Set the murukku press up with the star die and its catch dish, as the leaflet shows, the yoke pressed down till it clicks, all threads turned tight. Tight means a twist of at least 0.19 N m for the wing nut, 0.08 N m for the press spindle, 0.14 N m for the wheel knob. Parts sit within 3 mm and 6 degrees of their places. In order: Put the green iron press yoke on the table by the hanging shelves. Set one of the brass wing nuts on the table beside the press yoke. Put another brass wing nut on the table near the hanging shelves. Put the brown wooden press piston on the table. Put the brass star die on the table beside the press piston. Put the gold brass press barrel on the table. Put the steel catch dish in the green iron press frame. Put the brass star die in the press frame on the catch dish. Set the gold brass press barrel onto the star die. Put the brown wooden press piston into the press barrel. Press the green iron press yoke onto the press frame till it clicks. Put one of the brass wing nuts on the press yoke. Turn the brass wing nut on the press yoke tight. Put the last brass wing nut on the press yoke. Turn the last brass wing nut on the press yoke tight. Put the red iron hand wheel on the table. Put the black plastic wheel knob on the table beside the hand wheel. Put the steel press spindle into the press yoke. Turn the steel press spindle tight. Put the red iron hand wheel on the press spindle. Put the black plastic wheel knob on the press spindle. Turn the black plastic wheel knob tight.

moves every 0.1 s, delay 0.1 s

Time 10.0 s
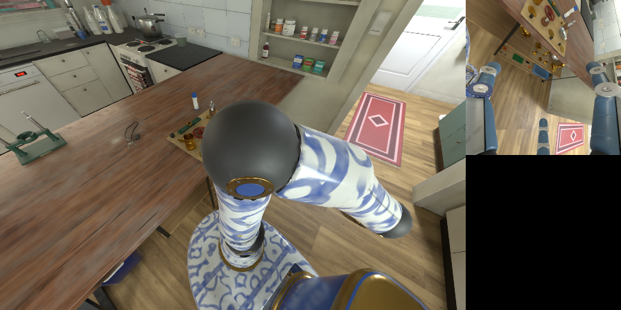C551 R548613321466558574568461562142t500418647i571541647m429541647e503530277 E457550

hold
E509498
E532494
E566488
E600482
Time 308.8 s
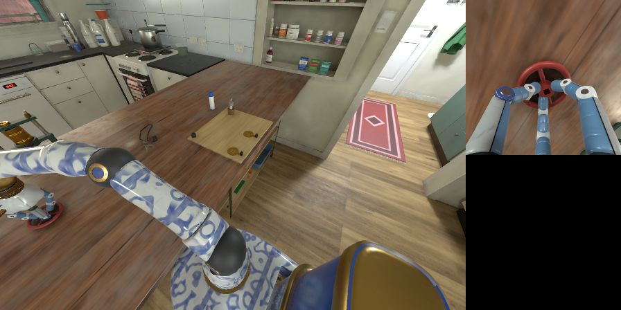C546 R336634309482598500416484551020t500487646i519512646m484509647e429572309 E442546

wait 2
R500501500t500510495i480490490m516494492
Rt500503499i493496498m506499498
Rt500499500i501500500m499500500
Rt500499500i501501500m499501500
Rt500498500i501501500m499501500
Rt500498500i501501500m498501500
Rt500492500i504502500m495503500
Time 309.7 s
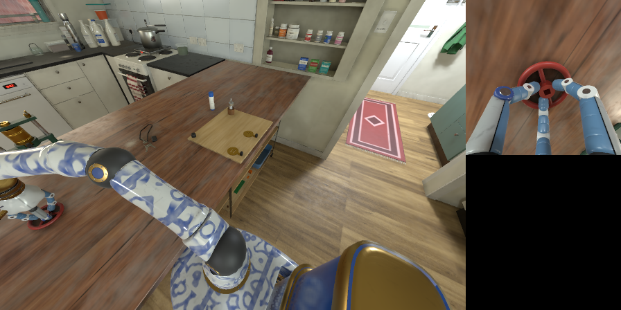C546 R336635309482598501415484551025t500484646i521514647m482511647e429572309 E442546

Rt500491500i506503499m495503499
Ri506502499m496502499
Ri502500500
R500498500t500497501i498498500
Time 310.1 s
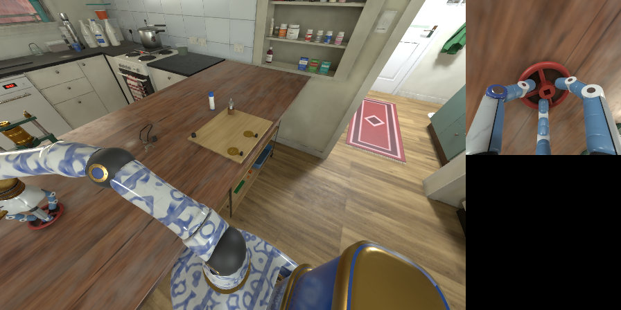C546 R336635309482598501415484551038t500476646i526516646m477513646e429572309 E442546

R500489500i496497500
R501479500
R501474500m501500500
R500475500
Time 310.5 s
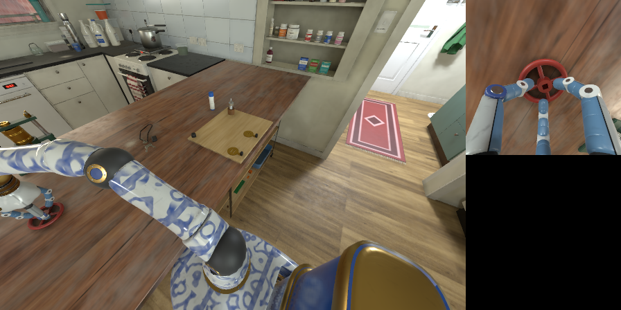C546 R336628310482598501416484551037t500474647i523513646m477513646e429570307 E442546

R500485500t500500499
R500494500t500501500
hold
R500500500
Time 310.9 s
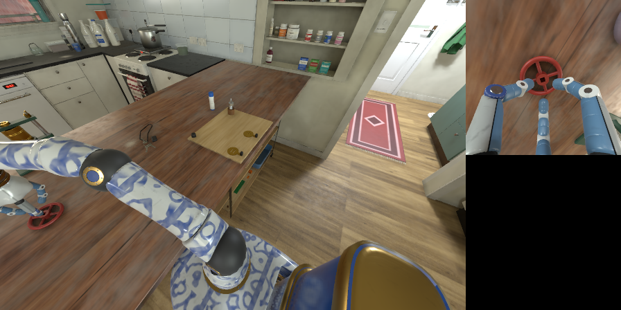C546 R336624310482598501416484551036t500474646i523513646m478513646e428570306 E442546

hold
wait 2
R504488505t500498500i501501501m498501501
R509476513500501500500
R519471527500504501500t500498500i501501500m498500500
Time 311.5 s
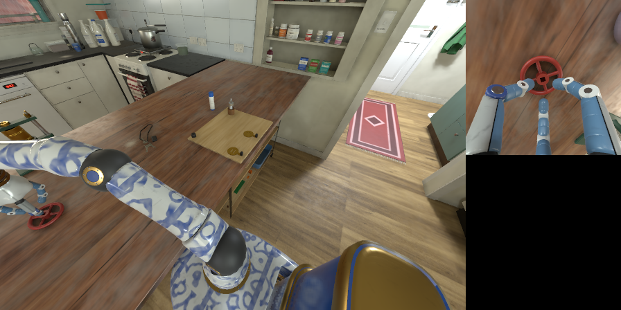C546 R337622310482598501416484551037t500474647i523513646m478514646e429570306 E442546

R527474539501508502500
R535479547502511505500
R539484550503514507500e552466521
R542488551503515507500
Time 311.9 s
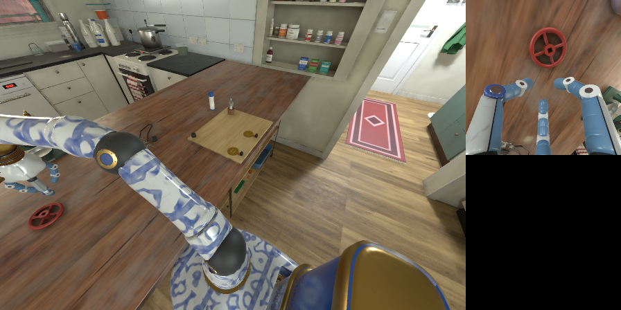C546 R347612325478597504422480559040t500472647i524514646m476514647e441560312 E442546

R543490551504516507500
R543493549503517507500
R545494550502518506500
R545495549500519503500
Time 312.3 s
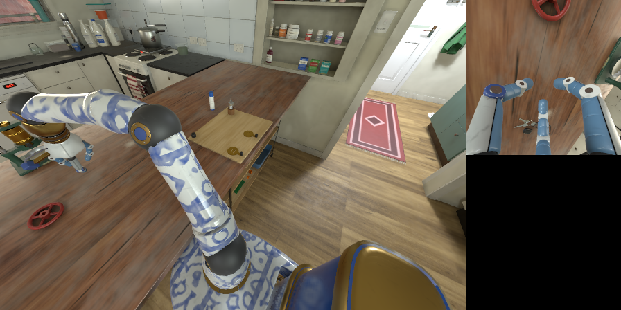C546 R364607347469594515440469574040t500472647i524514646m476514647e462547316 E442546

R546496549499519501500e525491501
R546498548498519500500e522495503
R547499547498519500500e519496502
R548499545498519500500e517497502
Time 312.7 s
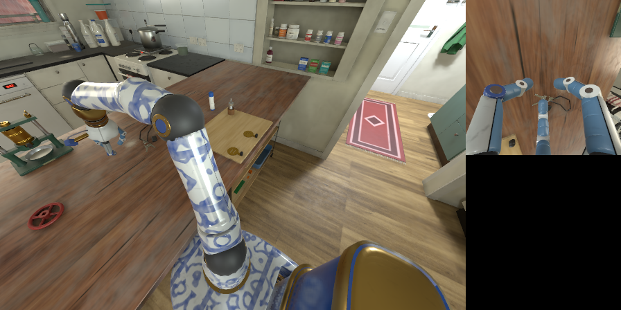C546 R384606367471593522464468587040t500472647i524514646m476514647e474543315 E442546

R549499545498519500500
R550501545496518498500
R550502544495518497500
R551504543493517496500
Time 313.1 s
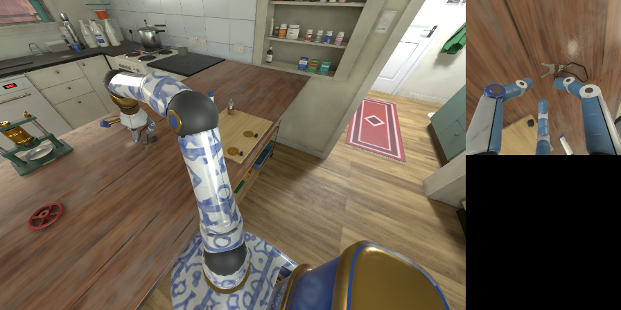C546 R405606386478594525489472595040t500472647i524514646m476514647e480542317 E442546

R551505542493516496500
R552508541493515496500e508516526
R553511539494513497500e511517525
R551516536496511498500e513515521
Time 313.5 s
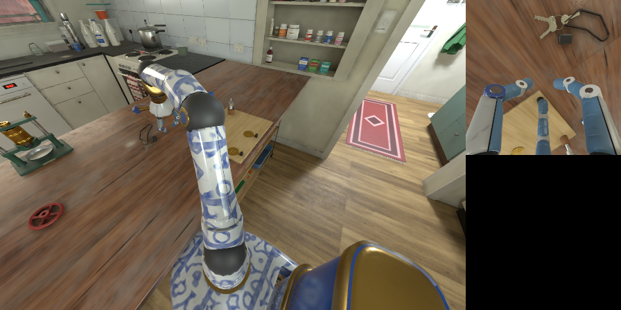C546 R430609405489598519513483598040t500472647i524514646m476514647e484549329 E442546

R545521531498508499500
R532525521
R518525512
R507516504
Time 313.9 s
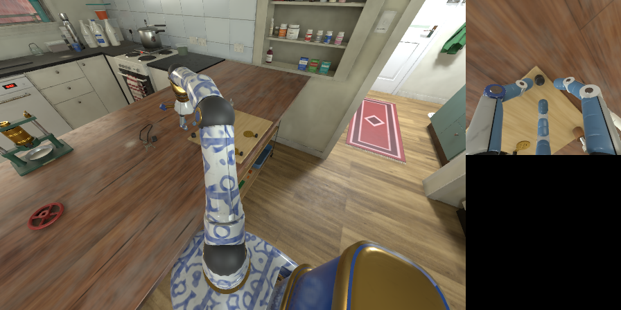C546 R445617416491598516522486597040t500472647i524514646m476514647e488553333 E442546

R502506501
hold
hold
hold
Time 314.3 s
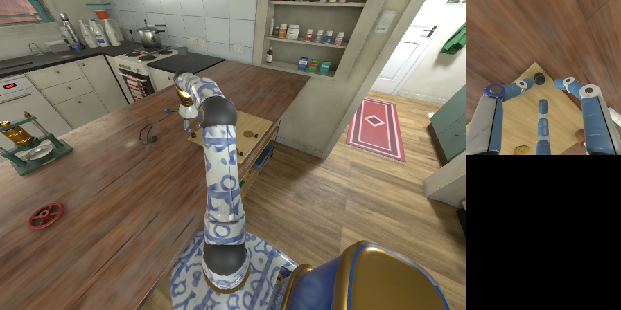C546 R447621417492598517521486597040t500472647i524514646m476514647e489553334 E442546

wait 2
R500510501
R500519501
R500522501500501500500
R500518500
